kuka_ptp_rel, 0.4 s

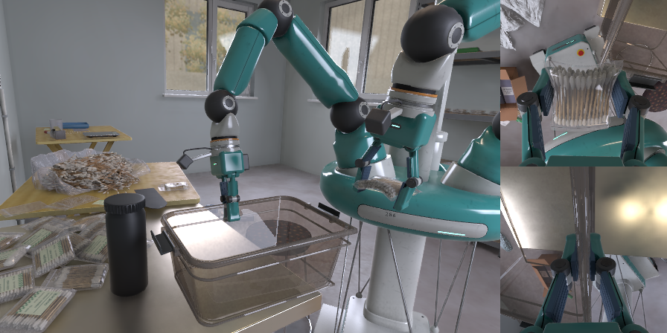R joints 32 27 111 -1 30 5, 439 -380 101, 17 22 -96, -60 -75 -28, 9. L joints -33 51 77 -9 62 15, 489 -95 211, -7 -14 -99, -40 -90 16, 57. Torso joints 469. Camera 1007 -103 356, -90 -38 -23, -39 92 4

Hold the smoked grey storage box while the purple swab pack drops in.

R: PTP_REL {A1 -1.03, A2 -1.46, A3 0.48, A4 -0.33, A5 1.02, A6 1.04}
R: GRIP(0.1)
L: PTP_REL {A1 -0.01, A2 -0.06, A3 0.11, A4 -0.01, A5 -0.06, A6 0.02}
L: GRIP(57.0)
